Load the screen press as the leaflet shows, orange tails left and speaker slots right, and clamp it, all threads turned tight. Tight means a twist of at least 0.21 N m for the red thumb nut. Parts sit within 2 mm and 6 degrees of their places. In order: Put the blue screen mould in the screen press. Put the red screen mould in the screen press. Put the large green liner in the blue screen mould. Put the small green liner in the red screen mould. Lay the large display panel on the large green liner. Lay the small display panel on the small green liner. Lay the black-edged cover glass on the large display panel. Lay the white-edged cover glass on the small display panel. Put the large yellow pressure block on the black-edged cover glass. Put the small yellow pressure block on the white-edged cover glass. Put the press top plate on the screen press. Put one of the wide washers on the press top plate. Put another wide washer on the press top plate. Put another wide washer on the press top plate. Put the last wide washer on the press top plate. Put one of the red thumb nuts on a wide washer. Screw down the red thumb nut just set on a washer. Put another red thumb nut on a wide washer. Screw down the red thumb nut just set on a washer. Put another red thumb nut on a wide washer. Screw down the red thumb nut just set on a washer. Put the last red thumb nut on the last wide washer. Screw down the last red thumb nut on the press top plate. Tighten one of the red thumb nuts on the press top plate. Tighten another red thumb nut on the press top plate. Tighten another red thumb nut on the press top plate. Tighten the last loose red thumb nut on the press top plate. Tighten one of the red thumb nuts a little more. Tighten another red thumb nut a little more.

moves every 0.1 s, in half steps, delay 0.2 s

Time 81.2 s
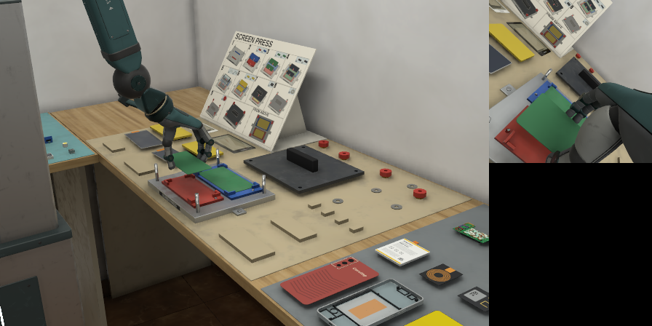C522 R460623566502600501585498553059t515509624i521582626m504583626e410488531

R503516495
R506532490498500499500
R508538491498500499500
R506538490498500499500
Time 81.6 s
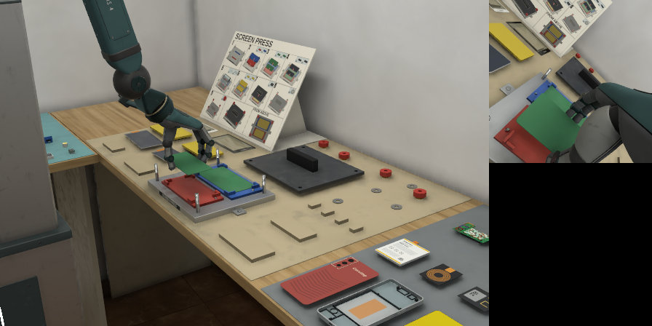C522 R460624566502600501585498552059t515509624i521582626m504583626e411489531

R504534490
R503528495
R503524499
R500520500
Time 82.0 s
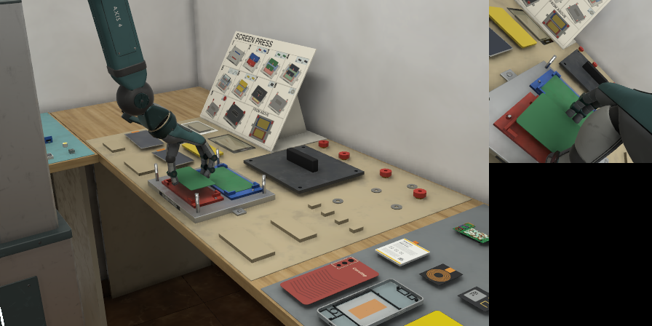C522 R461633564502600499585498552059t515509624i521582626m504583626e417495534

R498510499
hold
hold
hold
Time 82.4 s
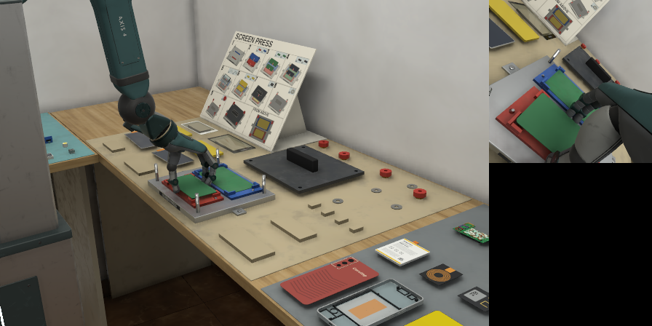C522 R461637564502600499585498552059t515509624i521582626m504583626e420499535

Rt501504500i500497500m500498499
Rt500501500i500499500m500499500
Rt500499500i500501500m500501500
Rt500497500i500503500m500504500
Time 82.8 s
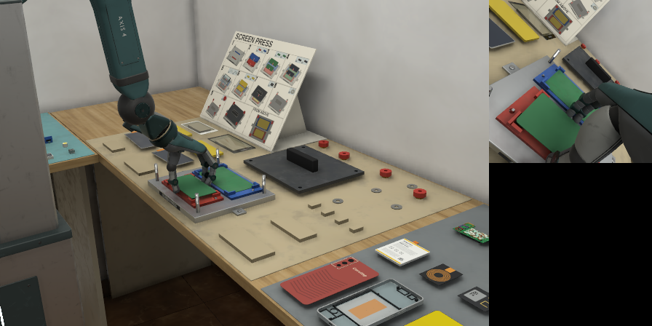C522 R461637563502600500585498552059t516509625i521582626m504583625e420499535

Rt500495500i500505500m500506500
Rt500495500i500506500m500507500
Rt500498500m500504500
hold
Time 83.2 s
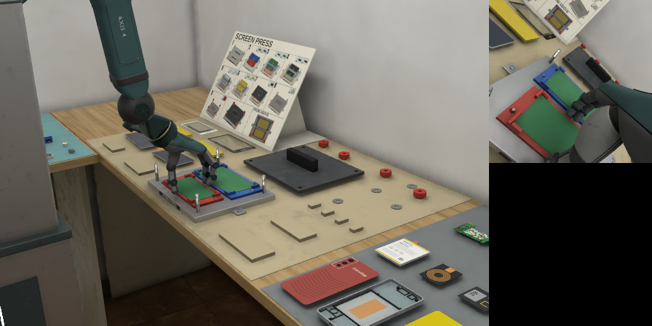C522 R461637563502600499585498552067t515505625i521587626m504587626e420499535

R500496500
R500478500
R503458502t500495500i500505500m500505500
R517440506502504501500
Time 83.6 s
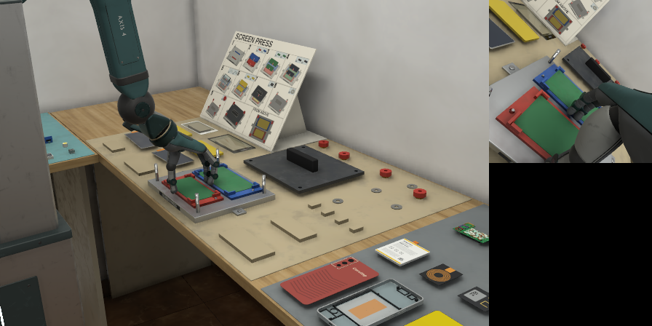C522 R461636563502600499585498552072t515504625i521590626m504590626e419499535

R536436511503506502500i500504500
R550460517502506501500
R558486520
R549498516500502500500
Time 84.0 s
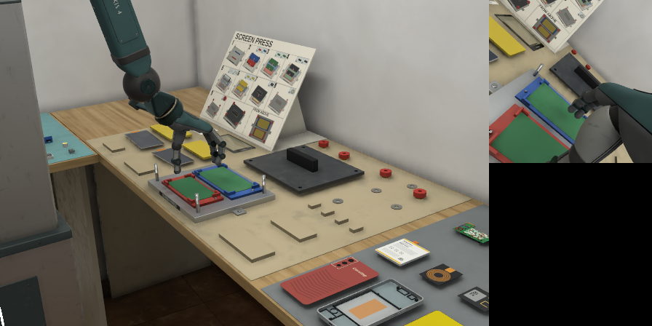C522 R467624565502600501587498550081t515499624i521595626m504595626e413491531

R533500511500502500500
R516500505
hold
R500500500
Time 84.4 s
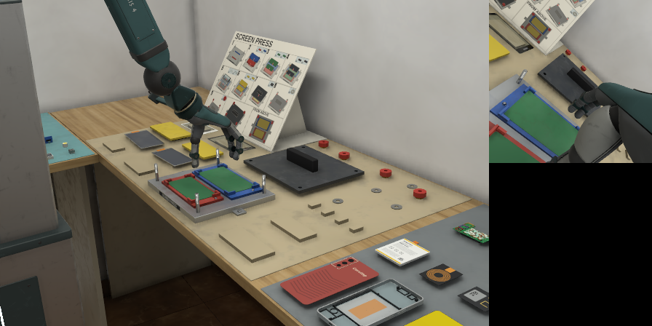C522 R476623568501600501587499548082t515498624i521595626m504595626e416493531

hold
hold
B504500500
B513500500
B522500500
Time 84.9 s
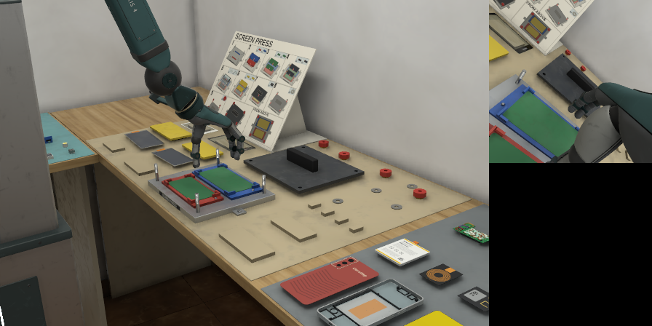C522 R476623569501600501587498548082t515498624i521595626m504595626e416493531

B531500500
B539500500
B546500500
B552500500
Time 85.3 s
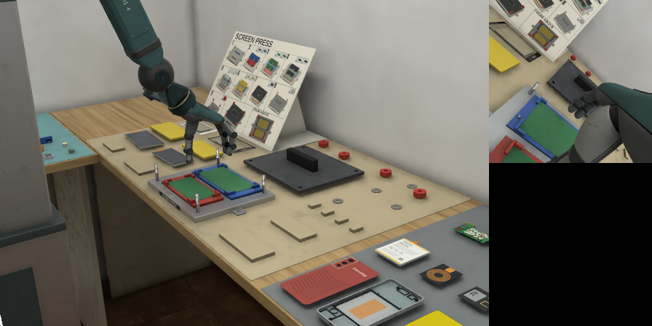C522 R470623578501600501587498548082t515498624i521595626m504595626e411493539

B558500500
B563500500
B567500500
B568500500
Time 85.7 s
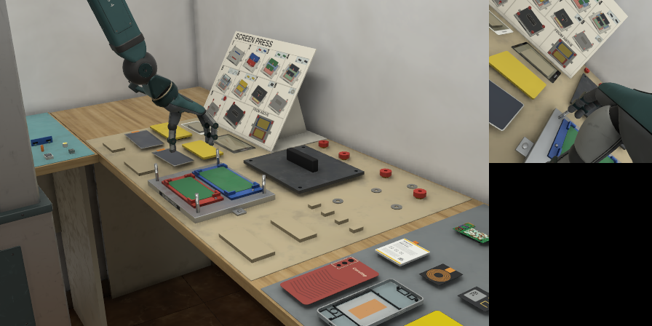C522 R458623598501600501587498548082t515498624i521595626m504595626e400493558

B569500500
B569500501
B568500501
B565500500
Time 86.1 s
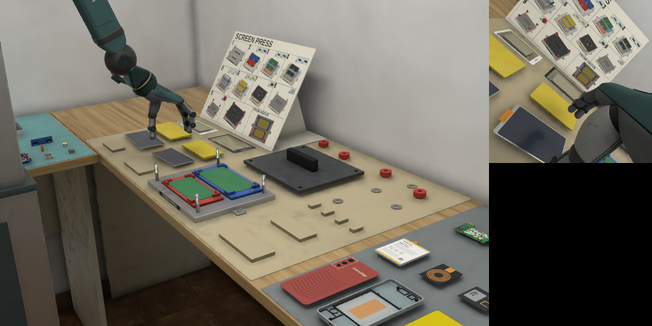C522 R442623624501600501587498548082t515498624i521595626m504595626e384493583

B561500500
B556500500
B550500500
B543500500
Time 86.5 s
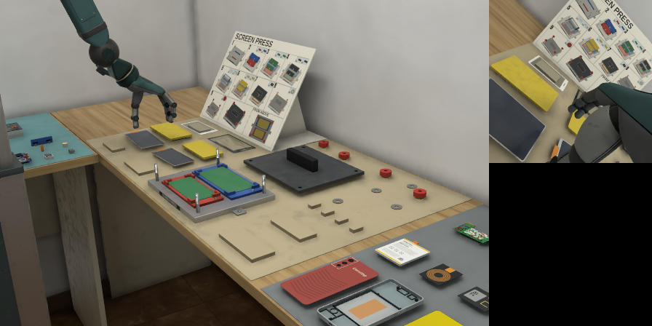C522 R427623648501600501587498549082t515498624i521595626m504595626e369493607

B535500500
B527500500
B519500500
B510500500
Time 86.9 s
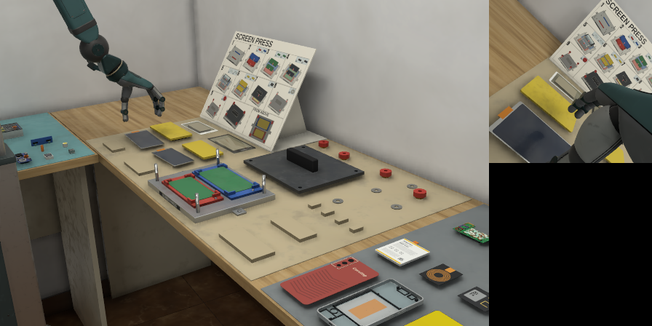C522 R418623663501600501587498549082t515498624i521595626m504595626e359493624

hold
hold
hold
hold
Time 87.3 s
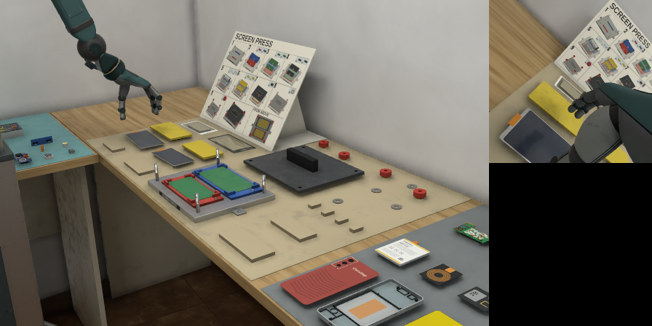C522 R416623666501600501587498549082t515498624i521595626m504595626e356493628

R501516498t500501500
R506534494500502500500t500505501i500498501m500499500
R507550493t499500500i500501500m500500499
R507556493500502500500t500503500i500498500m500499500
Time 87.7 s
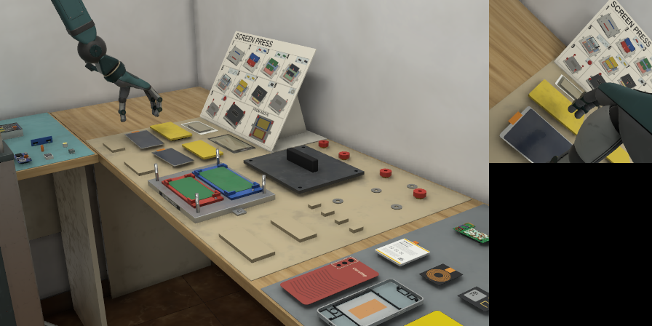C522 R416626665501600501588499548081t515499624i521595626m504595626e357494629

R506554494t500503500i500498500m500499500
R502546497t500504500
R501534498t500497500i500501500m500501500
R500524500i500502499m500501500
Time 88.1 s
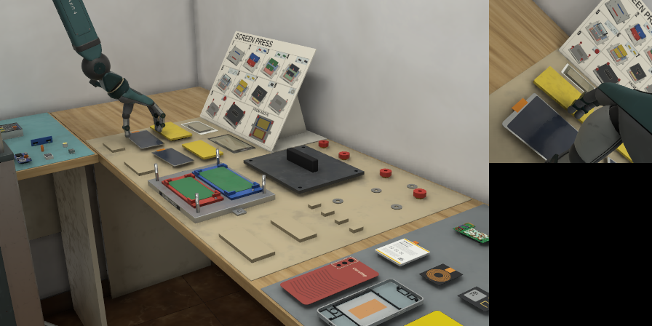C522 R418637664501600500588499547076t515503625i521593626m504594625e364502631

R500512500
R500502500
hold
Rt500503500i500494500m500495500
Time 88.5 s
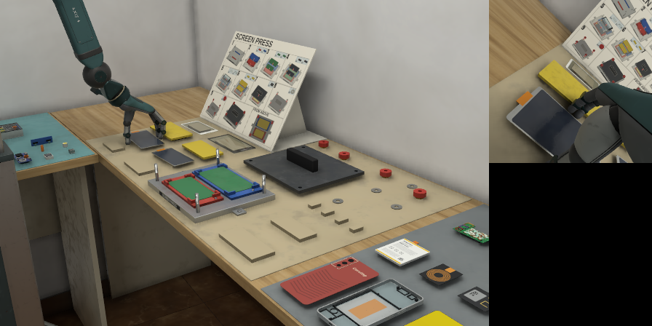C522 R418641664501600501588499547080t515499625i521594625m504594625e366507632

hold
Ri500494500m500495500
Rt500503499i500494500m500495500
Ri500494500m500495500
Rt500498500i500499500m500495500
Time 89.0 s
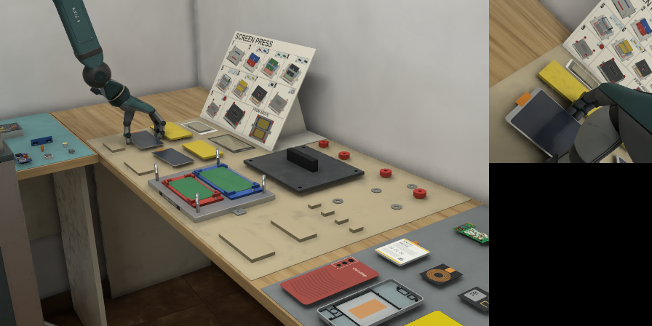C522 R418641664501600501588499547072t515502625i521588625m504589625e366507632

Rt500503501i500498501m500500499
Rt500508501i500497500
Rt500509500i500496500m500501500
Rt500507500m500499501
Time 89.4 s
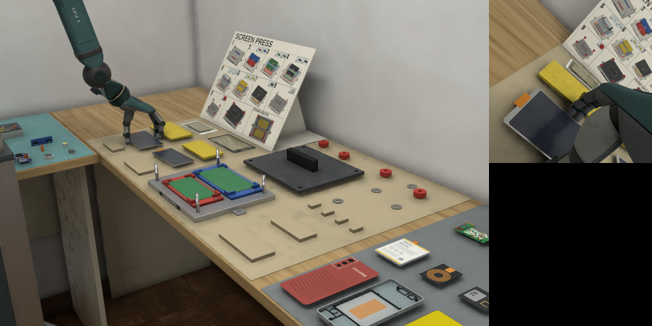C522 R418641664501600501588499547070t515501625i521586626m504586625e366507632

Rt500505500
Rm500497500
hold
R500498500
R500482500
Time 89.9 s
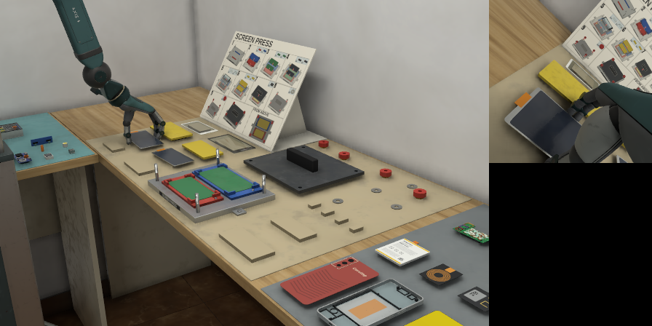C522 R418641664501600501588499547069t515503624i521586625m504587626e366507632

R500460500
R501434503
R501420510
R503434533500494500500
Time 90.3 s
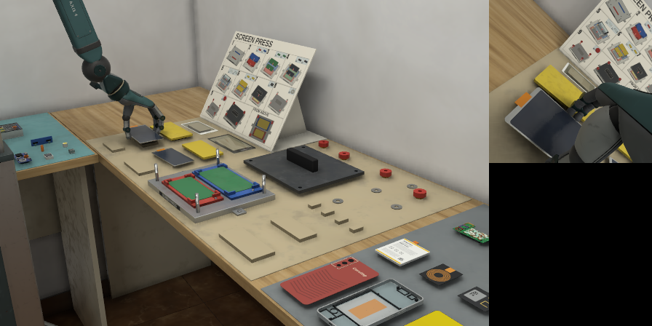C522 R418636664501600501588499547069t515503624i521586625m504587625e364503631

R503460552500490500500
R504482550500492500500
R504494535500494500500
R501498517
